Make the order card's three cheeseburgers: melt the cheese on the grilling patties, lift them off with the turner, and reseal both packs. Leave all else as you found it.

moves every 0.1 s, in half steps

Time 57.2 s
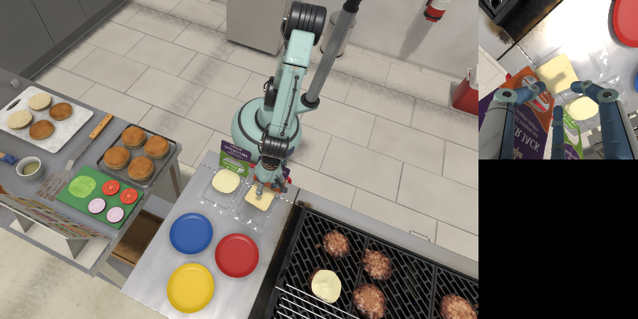C557 R539749383500600500400500501046t500469647i527516647m473515647e554624443

hold
hold
R499534503
R502572506
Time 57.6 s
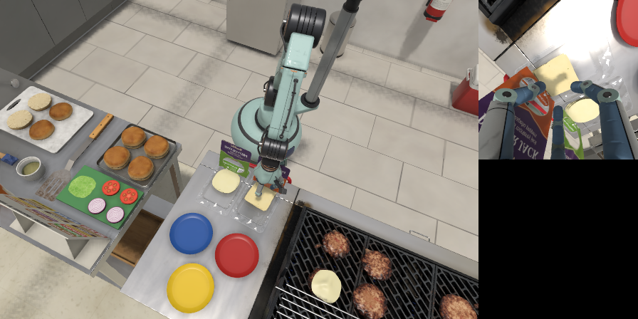C557 R539754383500600500400500501046t500469647i527516647m473515647e554625441

R502590506
R502590506500498500500
R500572504
R499552503500500500500
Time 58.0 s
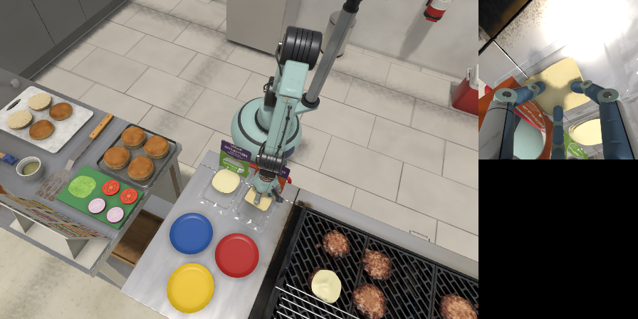C557 R539771384500600500400500500046t500469647i527516647m473515647e551631425

R501528502
hold
hold
hold
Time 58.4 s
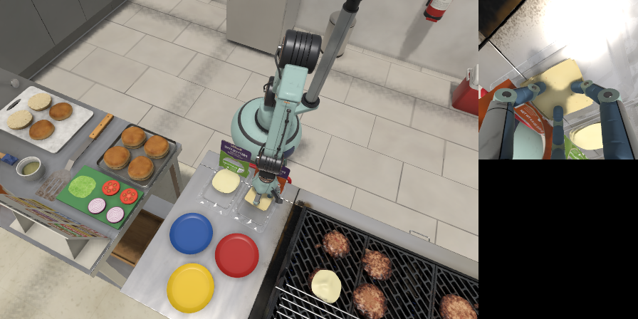C557 R539773384500600500400500501046t500469646i527516646m473515646e550632423

Rt500512500i490494500m510494500
hold
Rt500507500i492495500m510494500
Rt500504498i494496498m506497498
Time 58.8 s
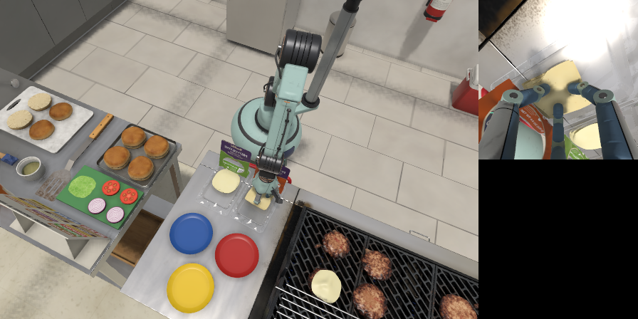C557 R540772384500600500400500501034t500476647i523513647m478513647e550632423

Rt500508497i490494496m510494496
Rt500511496i486492494m513492494
R500508500
hold
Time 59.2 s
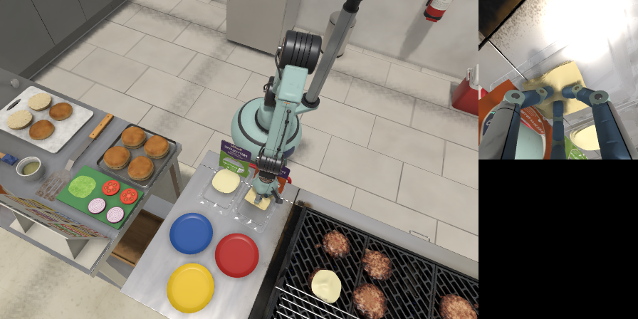C557 R540773384500600500400500501015t500484644i512507643m486508644e550632422

Rt500505498
Rt500504499m505497498
R500502500
Rt500504499
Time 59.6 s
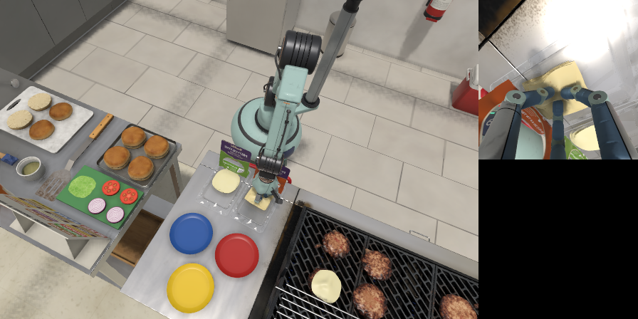C557 R540773384500600500400500501012t500485644i511506643m488507643e550632422

R498502501i496498499m505498499
Rt500504499
hold
Rt500505498i496498498m505497498
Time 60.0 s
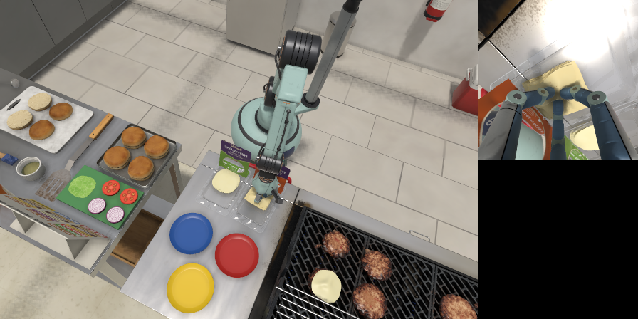C557 R540773384500600500400500501011t500485645i511506643m488506644e550632422

R499500498
Rt500505498i496498498
hold
Ri496498499
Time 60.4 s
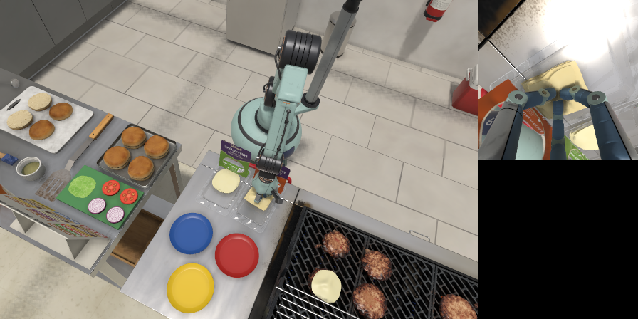C557 R539773384500600500400500501008t500488644i510506643m489506644e550632422

Rm505497498
hold
Rt500504499i496498498
Rm506497497
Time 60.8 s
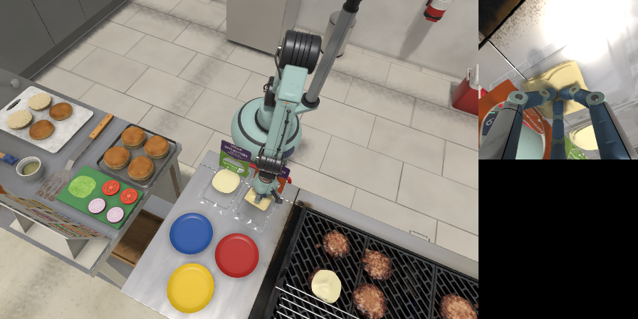C557 R539773384500600500400500501008t500488644i509505643m489506644e550632422

hold
R500496500i496497498
R498486501t500504499
R498476501i496498498
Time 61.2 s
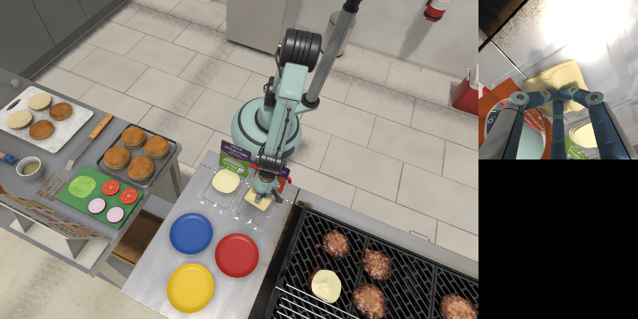C557 R539771384500600500400500501005t500490644i509504643m490506643e550632424

R499468498m506497498
R495452492t500503499i495498499
R490428485i495498498
R488422481t500504498m506496497
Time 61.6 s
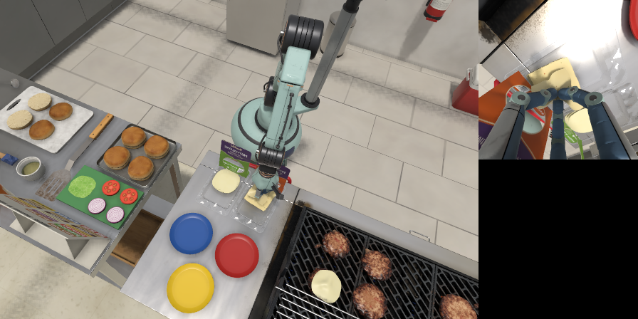C557 R538759382500600500400500501004t500490644i508504643m490505644e552628433

R489430483i495498497m507496496
R494454490
R497478495m507496497
hold
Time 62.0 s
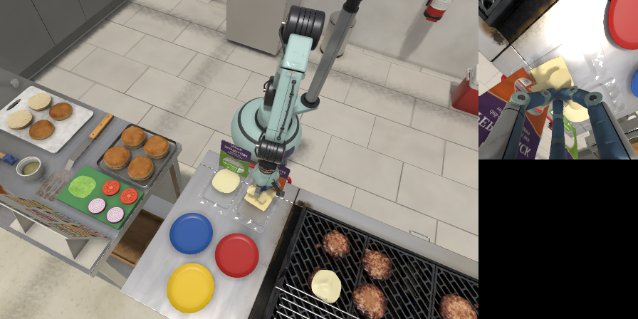C557 R537750380500600500400500501004t500490644i508504643m490505644e553625439

hold
hold
R529500482t500505498
R556498462
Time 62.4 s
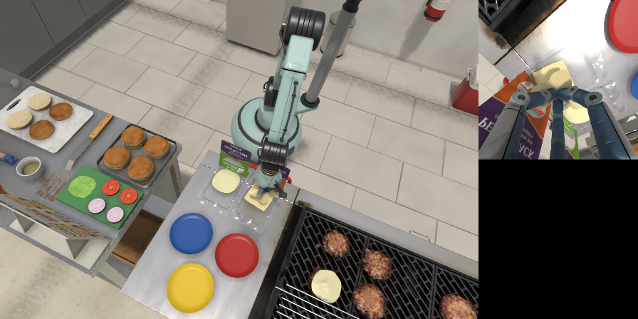C557 R541750377500600500400500501004t500490644i508504643m491505644e553626438

R576496449
R581496445i494498498
R585496443m507496496
R584496446
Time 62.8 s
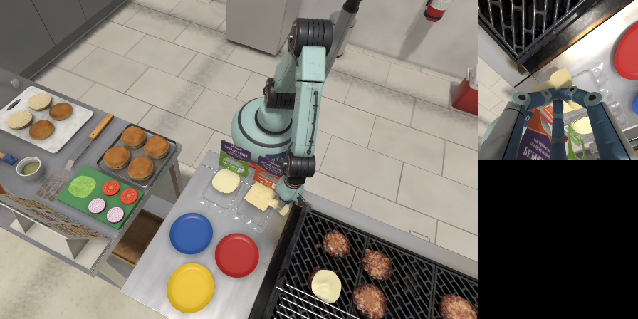C557 R559749366499600501400499501003t500490645i508503644m490505645e558628432

R584496446t500505498
R585494443m508496496
R584494442
R585496443i494497497
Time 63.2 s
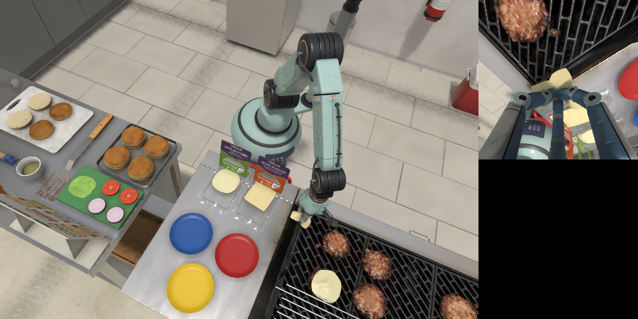C557 R577748354499600501400499500003t500491645i508504644m490505645e564632423

R586496445t500505498
R585496443
R585496443
R583498444t500506497i493497496
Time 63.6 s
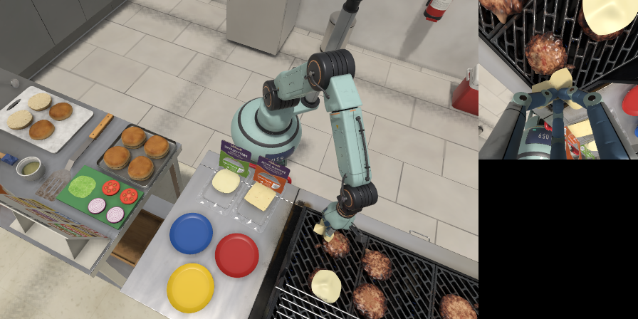C557 R596747342500600501400500500003t500491645i508504644m490505645e572639414

R573516451m509495495
R560540459
R535558477
R512566492
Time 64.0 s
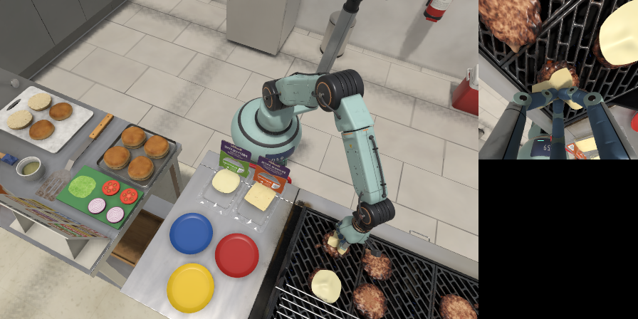C557 R607755335500600501400500500003t500491645i508504644m490505645e579648405

R498560501
R497548502
R498526501
R500510500
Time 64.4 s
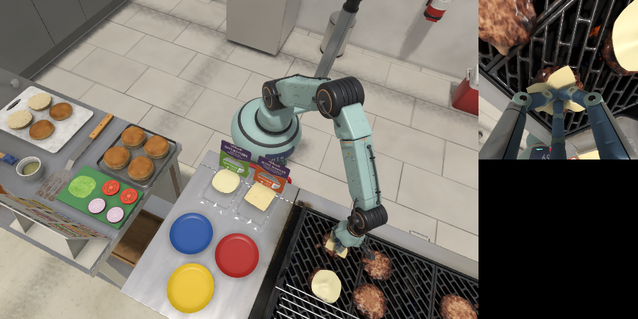C557 R606765335500600501400500500003t500491645i508504644m490505645e580652401

hold
hold
R500504500
R500506500t500505498i493497497m508495496
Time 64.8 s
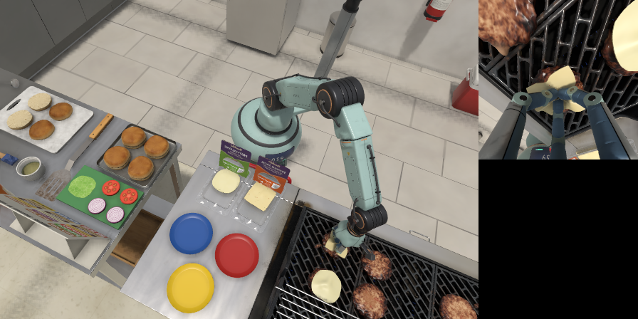C557 R606765335500600500400500500003t500491645i508504644m490505645e580652401

Rt500500499i498500498m504498497
Rt500491501i506504501m495503500
Rt500485502i512508503m490506502
Rt500485502i513508503m488507502
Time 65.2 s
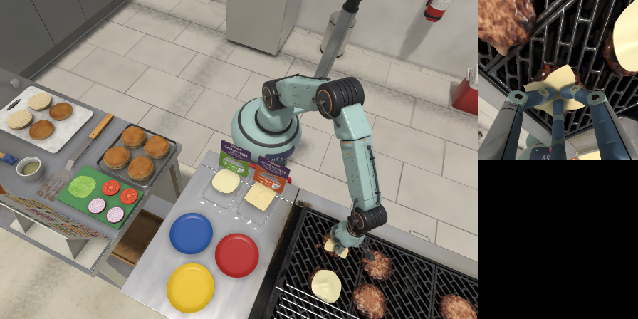C557 R606765335500600500400500500014t500484645i513507645m487507645e580652401

Rt500486503i513508503m488507503
Rt500488502i512507502m489506502
Rt500490502i511506502m491505502
Rt500492502i509505502m492505502
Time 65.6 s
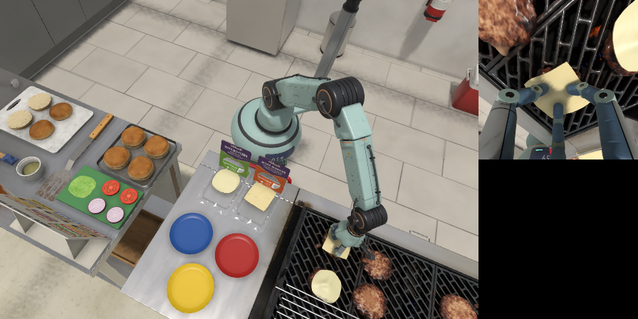C557 R607765335500600500400500500034t500473646i522512646m479512645e580652401

Rt500501500i499500500m500500501
Rt500508498i492495498m506496498
Rt500511497i487493496m511494496
hold
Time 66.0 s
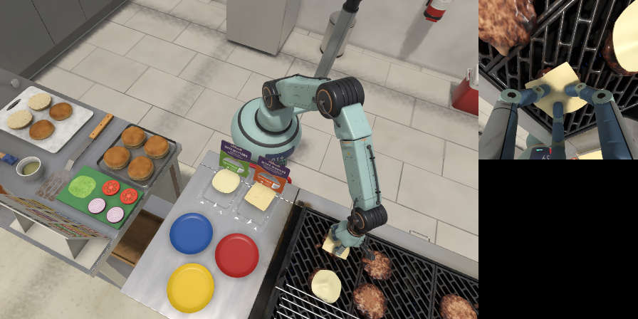C557 R607765335500600500400500500023t500478645i516509644m484509644e580652401

hold
R498484501t500503499i498498499m503499499
R496462500t500497501i506503502m495503502
R488434508t500490502i513507504m488507504
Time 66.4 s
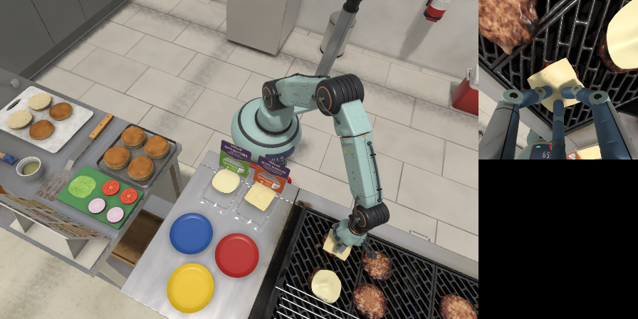C557 R606760335500600501400500500019t500480645i514508643m486508643e580651403

R477420517t500488502i515509504m486508504
R451442538
R426474559m494503501
R413492568
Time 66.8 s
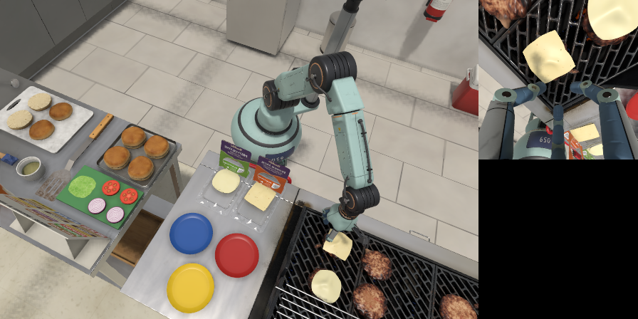C557 R594749344501600500400501500045t500469646i527515647m474515646e573640413

R411498569
R411500569
R413502568
R413502568
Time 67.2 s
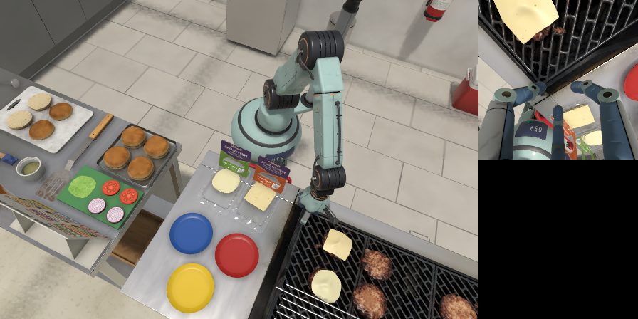C557 R577749357501600500400501501046t500469646i527516647m474515646e564632424

R413502568
R413500568
R413500568
R411502569
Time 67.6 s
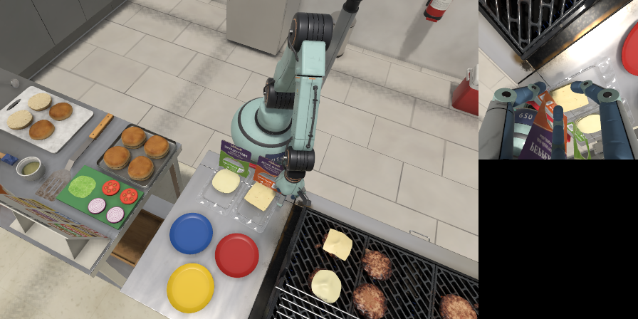C557 R555749374501600500400501501046t500469646i527516647m473515646e558627436

R412502566
R431502551
R452500536
R472500520
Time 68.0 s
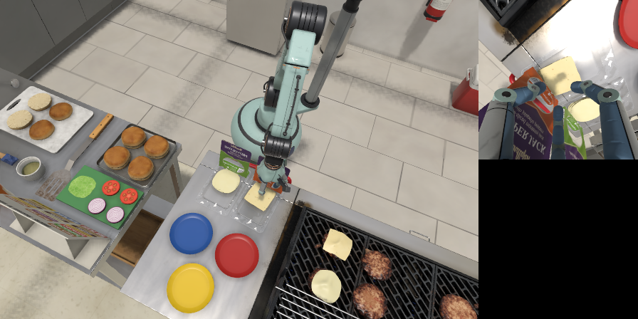C557 R541749384501600500400501501046t500469646i527516647m473515647e555624443

R488500508
hold
hold
hold
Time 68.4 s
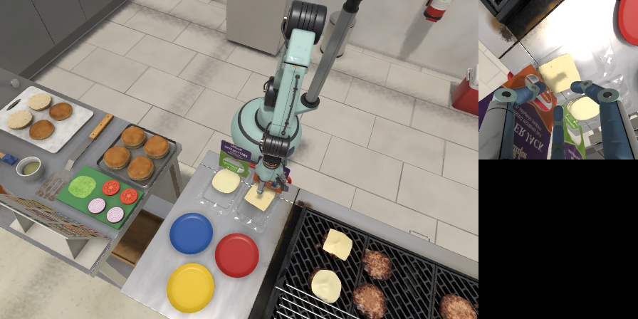C557 R540750384500600500400500501046t500469646i527516647m473515647e554624444

R496536500
R492572503
R491590501
R493590500
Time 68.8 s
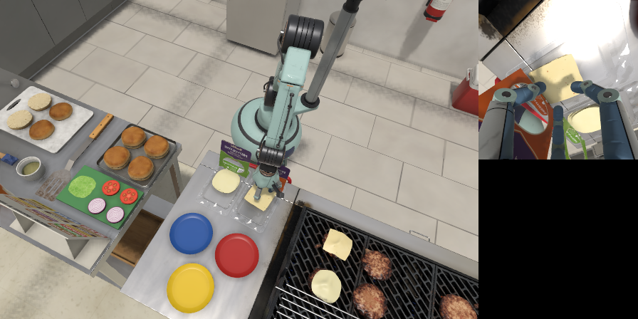C557 R539762385500600501400500501046t500469646i527516647m473515647e552628433

R496574500
R498552501
R501526502
hold
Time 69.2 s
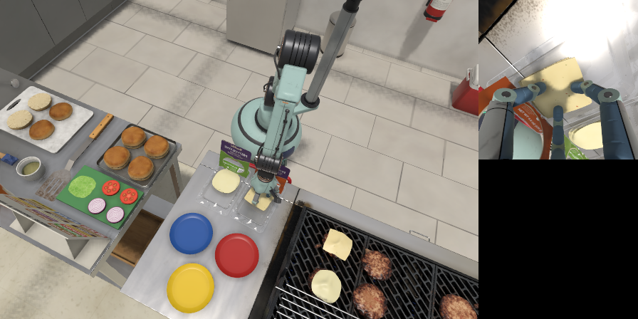C557 R538773385500600500400500501045t500470646i527516646m474515646e549632423

Rt500499501
hold
Rt500504501i496497501m504498501
R500508500t500511501i490494501m509495501
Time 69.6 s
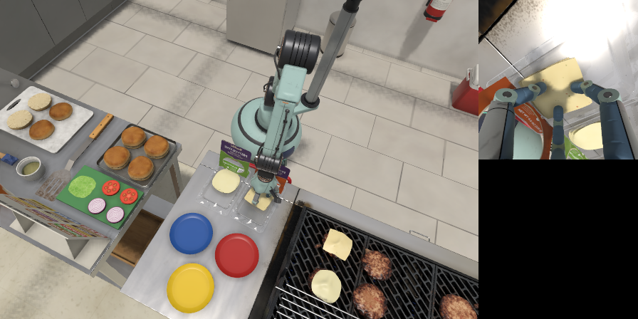C557 R538773385500600500400500501044t500471647i526515647m474515646e550632422

Rt500511500i490494500
Rt500502499i497498499m502498499
Rt500506498i492495497m509495497
Rt500509497i488493495m513492495
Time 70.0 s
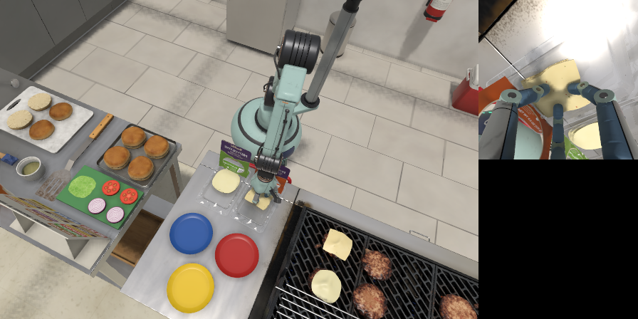C557 R538773385500600500400500501033t500477646i522512646m478513646e549632423

Rt500512497i486492495m515492495
hold
R500506500t500507497
Rt500506498i496498499m506496498
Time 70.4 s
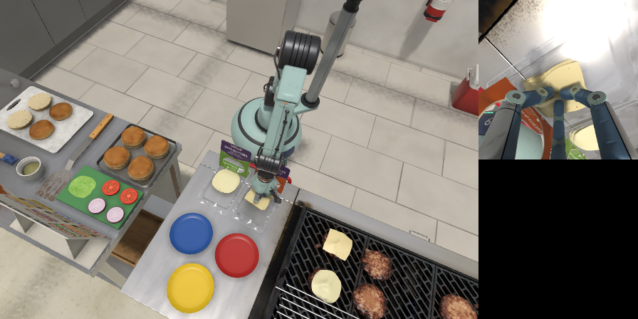C557 R539773385500600500400500501012t500484644i510506642m487508644e549633422

hold
R499502498
Rt500505498i497498499m506496497
Rm506495497
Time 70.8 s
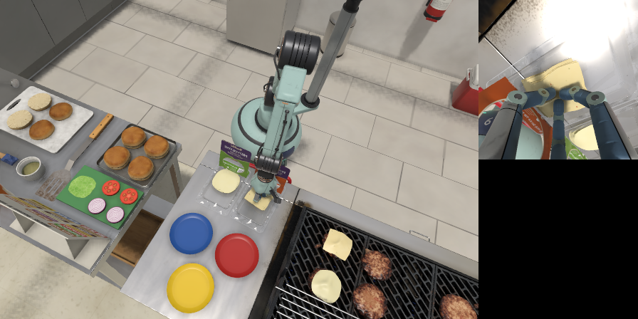C557 R538773385500600500400500501009t500487644i509505643m488508644e549633422

Rt500504499
hold
R500500500i497499499m506496498
Rt500503499
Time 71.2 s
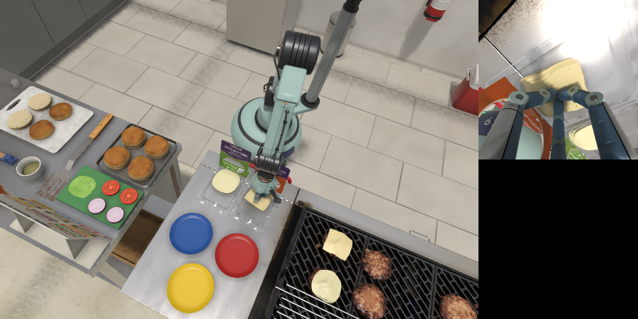C557 R538773385500600500400500501005t500489644i507504642m490506644e549633422

hold
Rt500503499i498499499m506496497
hold
Rt500504499
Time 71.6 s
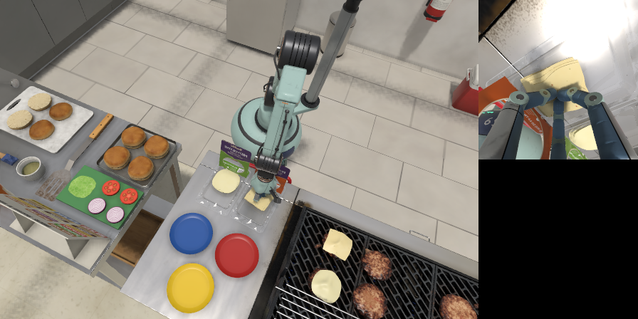C557 R538773385500600500400500501004t500489644i506503642m490506644e549633422

hold
hold
Ri498499500
R501500497
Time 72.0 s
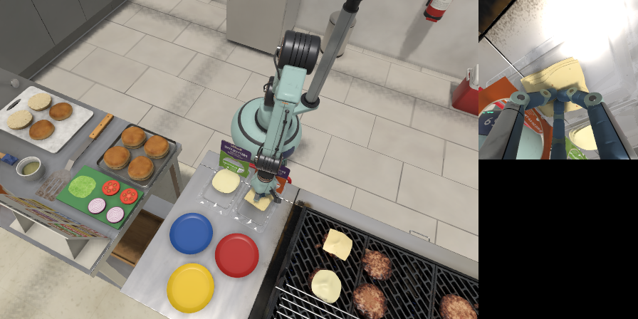C557 R538773385500600500400500501003t500490644i505503642m491507644e549633422

R499490498m506495497
R500480500
R499470498t500504498i498499499
R498462497
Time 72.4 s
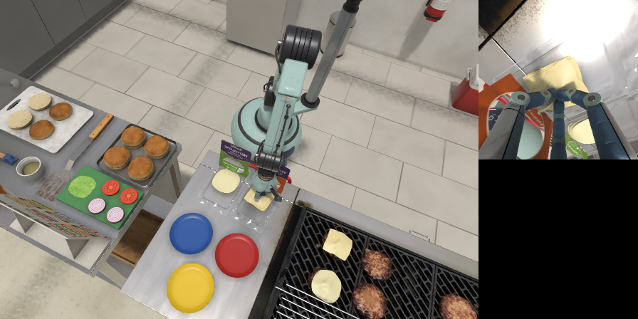C557 R538769385500600500400500501001t500490644i505503642m492506644e550631426

R492440488
R488420481t500504499
R489422483m505496497
R491438487
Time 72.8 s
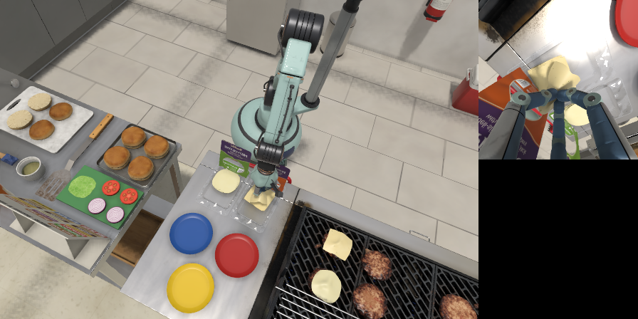C557 R536753381500600500400500501001t500491644i505503642m492506644e552626437

R495466492t500504498i497498499m506495497
R498490497
Rt500504498
Rt500505498
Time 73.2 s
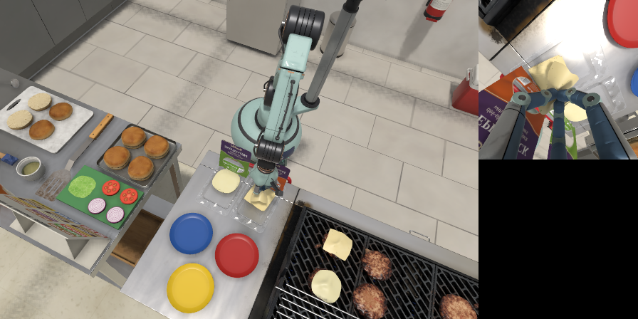C557 R536750380500600500400500501000t500491644i505502642m492506644e553625439

hold
Rm507495496
Ri497498498
hold
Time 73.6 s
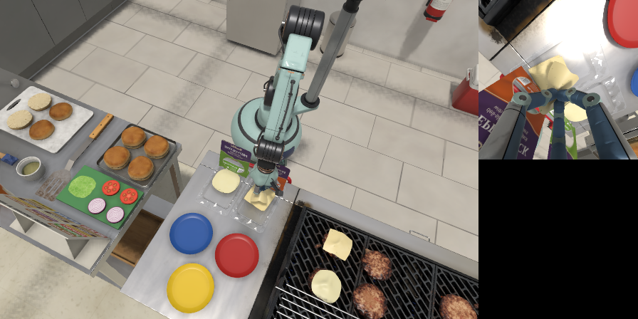C557 R536750380500600500400500501000t500491645i505503642m492506645e553625439

hold
R530500483
R560498464
R577496450
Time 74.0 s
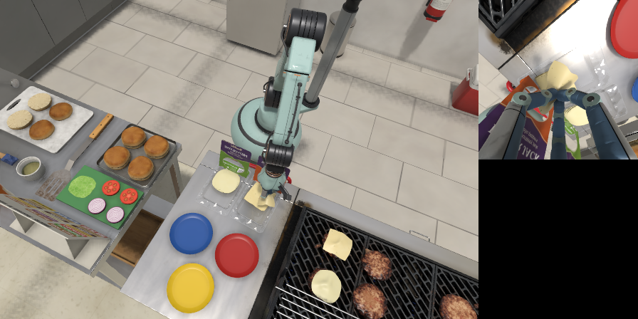C557 R544750376500600500400500501000t500491645i505503642m492506645e554626438

R584498446
R589498446
R590496445
R590496445
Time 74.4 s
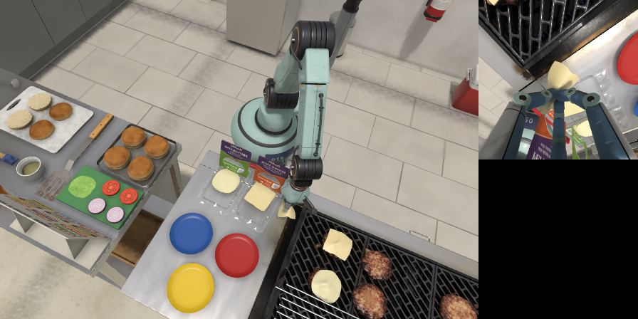C557 R564749364499600501400499501000t500491645i505503642m492506645e559629430

R590496445
R589496446
R587496447
R589498446
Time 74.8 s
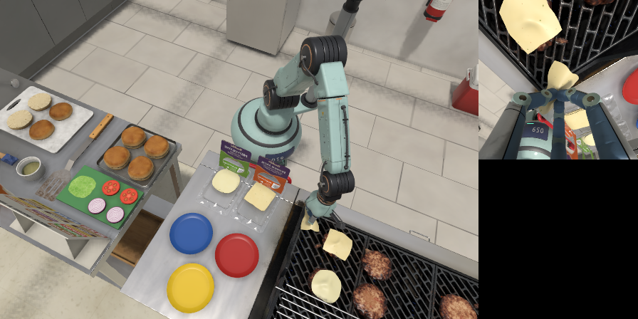C557 R583749352499600501400499501000t500491645i505503642m492506645e566634421

R589498443
R589496443
R587496447
R589496446
